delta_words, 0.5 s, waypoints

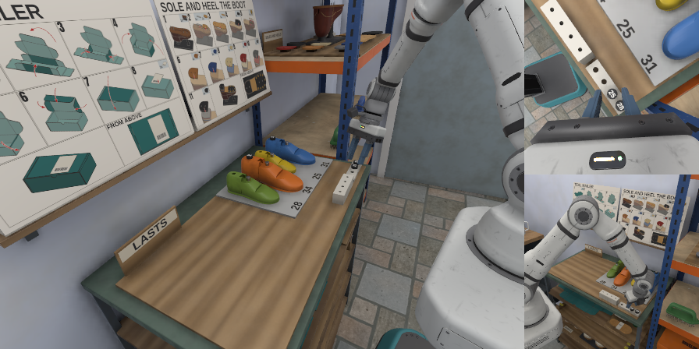R 285 444 817, -30 94 -18, -52 0 86, 36. Base. Camera 501, -3 51 86, 100 7 0

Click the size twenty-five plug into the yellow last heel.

R down 18 away 1 B500500500
